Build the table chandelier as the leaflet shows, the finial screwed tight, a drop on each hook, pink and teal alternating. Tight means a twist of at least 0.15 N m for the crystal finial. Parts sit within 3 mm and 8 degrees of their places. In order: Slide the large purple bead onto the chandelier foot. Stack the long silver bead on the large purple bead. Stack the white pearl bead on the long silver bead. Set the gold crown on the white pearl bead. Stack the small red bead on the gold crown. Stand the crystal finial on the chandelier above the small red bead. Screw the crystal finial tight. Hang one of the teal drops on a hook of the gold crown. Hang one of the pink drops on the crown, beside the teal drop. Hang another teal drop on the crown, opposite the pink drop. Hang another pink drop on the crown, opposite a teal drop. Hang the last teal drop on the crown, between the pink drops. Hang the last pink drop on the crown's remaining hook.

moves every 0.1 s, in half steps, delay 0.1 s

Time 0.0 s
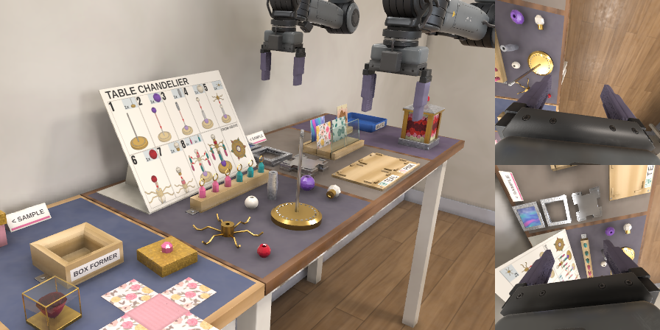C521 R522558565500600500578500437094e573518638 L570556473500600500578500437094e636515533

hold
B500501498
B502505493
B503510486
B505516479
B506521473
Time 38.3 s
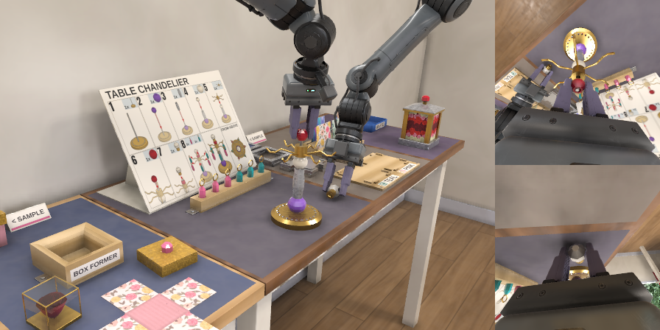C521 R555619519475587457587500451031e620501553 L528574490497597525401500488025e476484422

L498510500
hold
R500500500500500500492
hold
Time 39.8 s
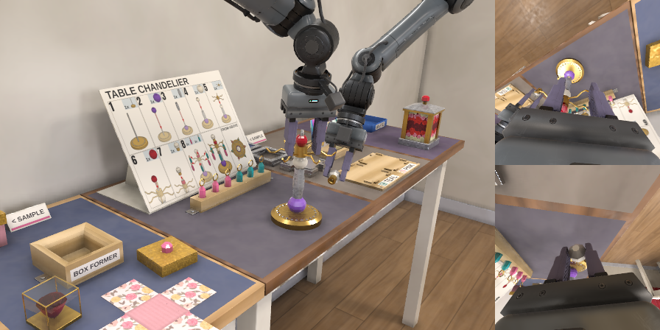C521 R554608519474591466592513464031e626495558 L526576465497599515402500480045e473483407

R492462493525476513500 L519556437485488495500e517522486
R492462493527476512500 L533550444485488495500e520524498
R488462492528476514500 L531540456489490496500
R488462492526476515500 L526528470491494498500
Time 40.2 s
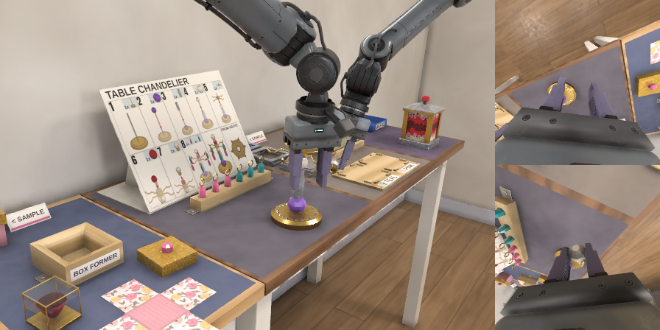C521 R552599518470593480595527486031e629491561 L529588451499600504404500471045e476488402

R490462492525476513500 L513514485
R488460492527476512500
R488462490525476513500
R487462488525476513500
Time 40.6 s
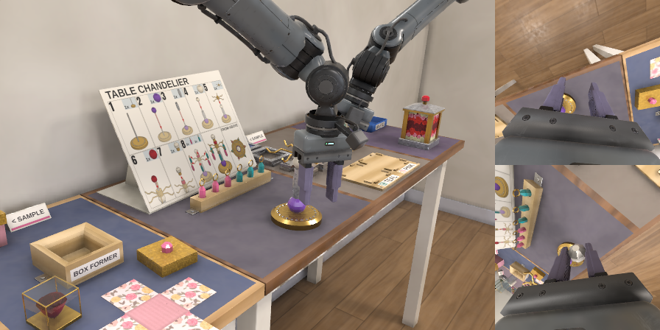C521 R550591516463593493592537510031e631489563 L533592447500600500405500469045e478491402

R488460490527476512500
R487460488528476514500
R487462488526476515500
R485464487525476513500e485498505
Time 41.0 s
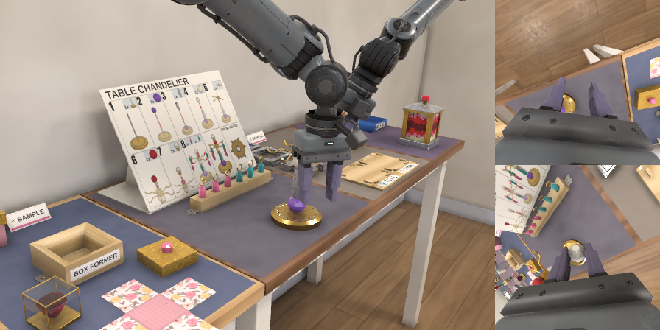C521 R547583514456590502585541532031e631488564 L532592447500600500405500469045e478491402

R482462485528476514500
R482462483528476514500
R484464481525476513500
R482466481525476513500
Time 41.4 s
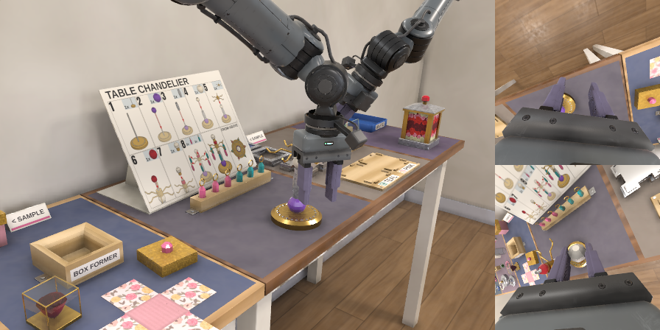C521 R544574510445583511571540557031e627489564 L532592447500600500405500469045e478491402

R479468480528476514500
R478468476528476514500
R478470474528476514500
R476474475528476514500
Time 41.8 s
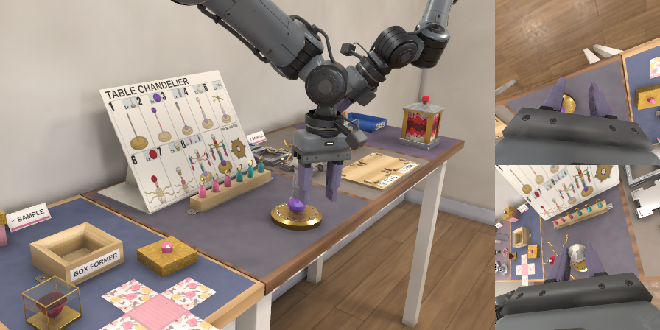C521 R540566505434574515555533577031e619493561 L532592447500600500405500469045e478491402

R476478473528476514500
R475478469527476512500e496532464
R474482467527476512500e516534460
R476486466528476514500e511528465
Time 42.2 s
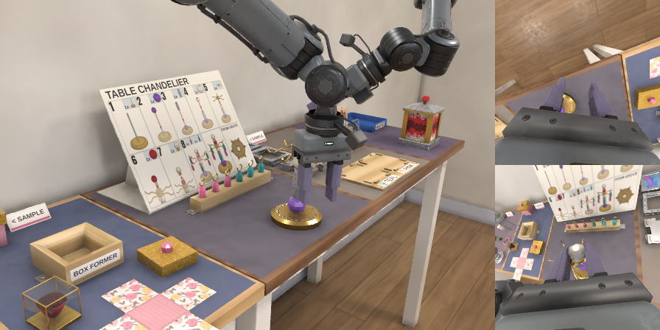C521 R534561499424563516537520591031e615499555 L532592447500600500405500469045e478491402

R476488466526476515500e492520475
R477492468525476513500
R479496470518484508500
R482500475509492504500
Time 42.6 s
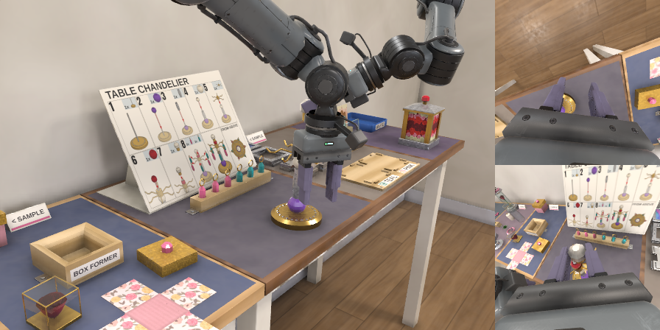C521 R530559493417553514521506598031e614504549 L533592447500600500405500469045e478491402

R491500486502496502500
hold
hold
hold
